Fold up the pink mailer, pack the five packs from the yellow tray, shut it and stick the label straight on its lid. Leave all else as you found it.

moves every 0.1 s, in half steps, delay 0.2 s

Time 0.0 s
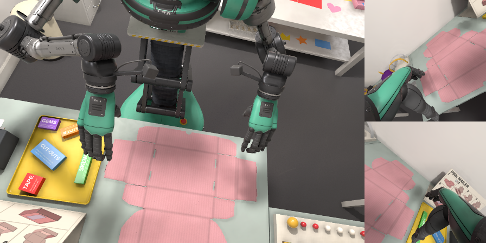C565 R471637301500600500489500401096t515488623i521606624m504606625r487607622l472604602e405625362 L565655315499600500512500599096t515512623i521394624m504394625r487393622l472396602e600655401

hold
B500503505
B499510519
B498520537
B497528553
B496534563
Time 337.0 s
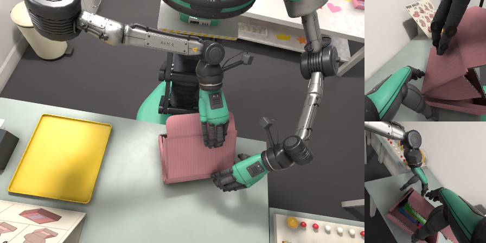C565 R539650317500600499528499404096t515488623i521606624m504606626r488607622l472604602e447582344 L555676292479594526578500563096t515512623i521396625m504394625r487393622l472395602e624632367

R500518489498500501500 Li501497499
R497516493491502499500
R499516496489502498500 Li502497499
R499516496488500496500
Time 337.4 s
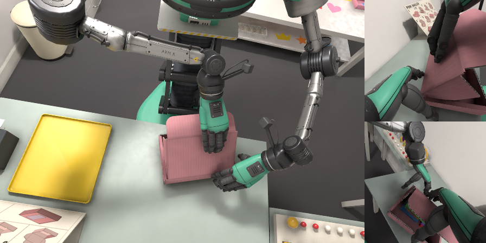C565 R539654315499600502529502404096t516486622i521607624m504606626r488607622l472604602e449584343 L555676292479594526578500563096t515512623i520395624m504394625r487393622l472395602e624632367

R499514498488500496500i500499501
R497514499488500496500t499503501
R499514496488500496500t499504501i500498501
R499516496489500498500
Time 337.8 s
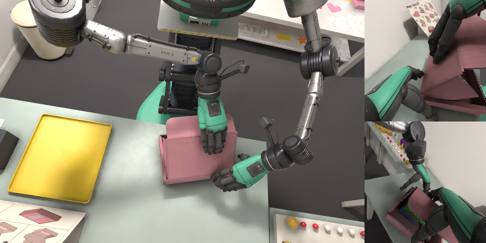C565 R539656314502600493529493404096t516486622i521607624m504607625r488607622l472604602e448586344 L555676292479594526578500563096t515512623i520393624m504394625r487393622l472395602e624632367

R500516494489500498500t499504501m500500499 Li503500500
R499516492488500496500t499503501i500497501e504510500
R499516492488500496500
R500518489488500496500t499504501m500500501
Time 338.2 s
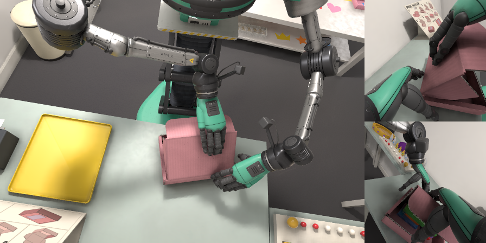C565 R539659313504599484529484406096t515487623i521606624m504606625r488607622l472604602e448589344 L555676292479594526578500563096t515512623i520394624m504394625r487393622l472395602e624632367

R501522487490500495500m500500501 Li503500500
R500522483490500495500t500505501
R500522483490500497500
R500514487493500498500i501498501 Li503500500
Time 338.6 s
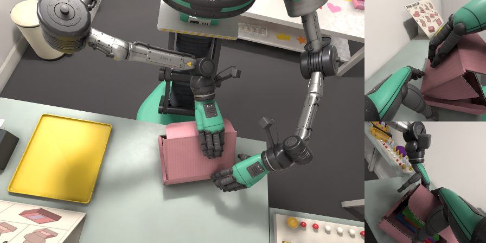C565 R540662311507597476528475407096t515488623i521606624m504607625r488607622l472604602e449592344 L555676292479594526578500563096t515512623i520394624m504394625r487393622l472395602e624632367

R500506494 Li503500500
Rt500503500
Ri500499500
Rt499502500
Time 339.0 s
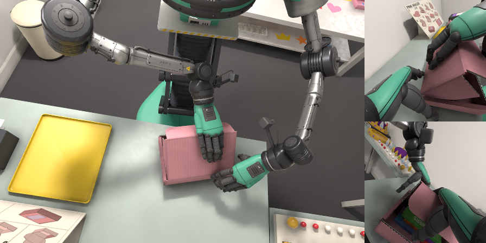C565 R540665309508596472528471408096t515490623i522605624m504607626r488607622l472604602e449594344 L555676292479594526578500563096t515512623i521394624m504394625r487393622l472395602e624632367

Rt499501500
hold
Ri500501500
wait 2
Ri499501500
hold
Ri500501500
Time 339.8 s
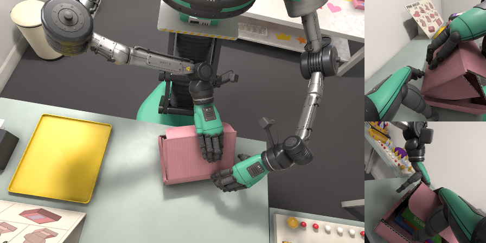C565 R540665310508596472528471408096t515491623i521605624m504607626r488607622l472604602e449594344 L555676292479594526578500563096t515512623i521395624m504394625r487393622l472395602e624632367

Rt500501501
hold
Li502499499
hold
Rt500502500 Li503498499
hold
Li502497498
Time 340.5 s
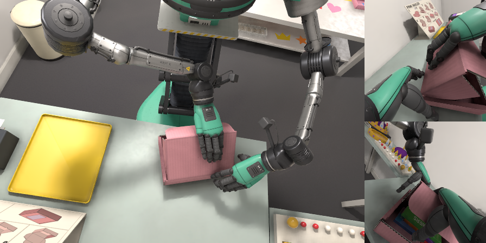C565 R540665309508596472528471408096t515491623i521605624m504607626r488607622l472604602e449594344 L555676292479594526578500563096t515512623i521395624m504394625r487393622l472395602e624632367

R499500498
Li502496498
Li502496498
Li502496498
Li502496498
Li502495498
Ri500502500
Li502495498
hold
Li502498498
Ri500500501
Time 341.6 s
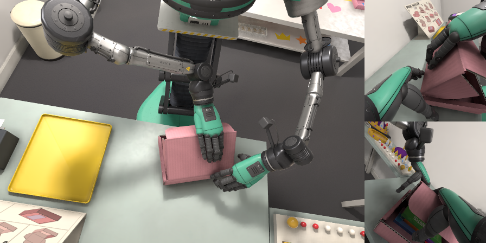C565 R540665309508596472528471408096t515491623i521606624m504607626r488607622l472604602e449594344 L555676292479594526578500563096t515512623i522391623m504394625r487393622l472395602e624632367

Li501499499
Li501499499
Rt500501501
hold
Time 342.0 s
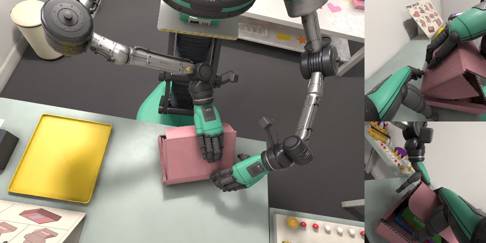C565 R540665309508596472528471408096t515491623i521606624m504607626r488607622l472604602e449594344 L555676292479594526578500563096t515512623i522392623m504394625r487393622l472395602e624632367

hold
Li501499499
hold
hold
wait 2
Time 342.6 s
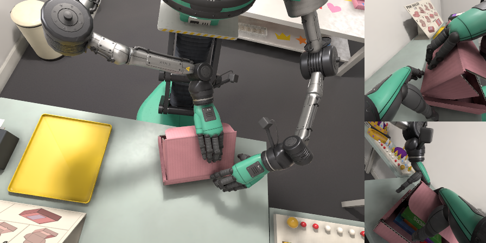C565 R540665309508596472528471408096t516491623i521605624m504607626r488607622l472604602e449594344 L555676292479594526578500563096t515512623i521392623m504394625r487393622l472395602e624632367

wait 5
Ri500502500
hold
hold
R502504495497500499500t500501500i500500501
R503506490492498497500
R502508489490498497500
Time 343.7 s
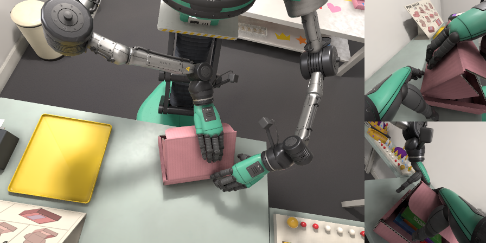C565 R540665309508596472528471408096t516491623i521607624m504607626r488607622l472604602e449594344 L555676292479594526578500563096t515512623i521392623m504394625r487393622l472395602e624632367

R502508489489498498500t500501500
R502506489488498496500
R501504491490498495500e502504499
R501502491490500497500
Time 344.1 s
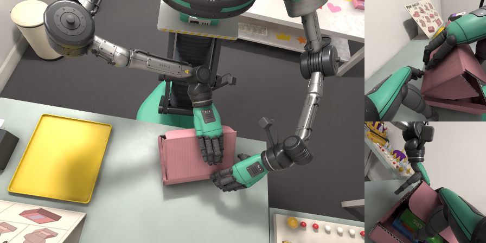C565 R541666307510593465528464411096t516492623i521605625m504607626r488607622l472604602e449596345 L555676292479594526578500563096t515512623i521392623m504394625r487393622l472395602e624632367

R500502489490500497500
R500502489490500495500 Li502499499
R500502489490500495500
R500502489490500495500
